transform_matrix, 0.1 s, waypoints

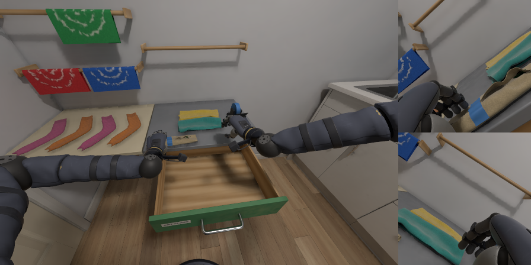R 603 -119 892, 56 27 -78, 75 22 62, 29, tips 15 25 125, 21 69 125, 4 69 125, -13 70 122, -27 72 110. L 589 164 814, 57 8 -82, -81 -11 -57, 60, tips 15 -9 125, 21 -84 125, 4 -84 125, -12 -85 122, -27 -87 109. Base. Head 0 39. Camera 136 0 1257, 78 0 -63, 0 -100 0
right matrix: -0.336 0.755 0.564 0.603 0.938 0.216 0.270 -0.119 0.082 0.619 -0.781 0.892; gripper: 0.029; thumb: 0.015 0.025 0.125; index: 0.021 0.069 0.125; middle: 0.004 0.069 0.125; ring: -0.013 0.070 0.122; little: -0.027 0.072 0.110
left matrix: 0.138 -0.812 0.567 0.589 -0.990 -0.113 0.079 0.164 0.000 -0.572 -0.820 0.814; gripper: 0.060; thumb: 0.015 -0.009 0.125; index: 0.021 -0.084 0.125; middle: 0.004 -0.084 0.125; ring: -0.012 -0.085 0.122; little: -0.027 -0.087 0.109
base: 0.000 0.000 0.000
head: -0.001 0.681

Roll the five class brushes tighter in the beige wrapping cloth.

right matrix: -0.336 0.755 0.564 0.603 0.938 0.216 0.270 -0.119 0.082 0.620 -0.781 0.892; gripper: 0.030; thumb: 0.015 0.023 0.124; little: -0.028 0.073 0.110
left matrix: 0.137 -0.812 0.567 0.589 -0.991 -0.113 0.078 0.164 0.001 -0.572 -0.820 0.807; gripper: 0.059
base: -0.001 0.000 -0.001
head: -0.013 0.677
